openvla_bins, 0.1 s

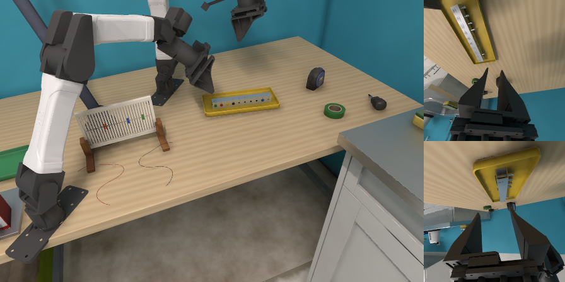R -9 -172 918, 79 40 46, -13 -62 78, 61. L 91 -342 965, 25 82 52, 33 -58 75, 25. Camera 1351, -6 -77 -63

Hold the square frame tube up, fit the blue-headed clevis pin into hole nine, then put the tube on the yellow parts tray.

done
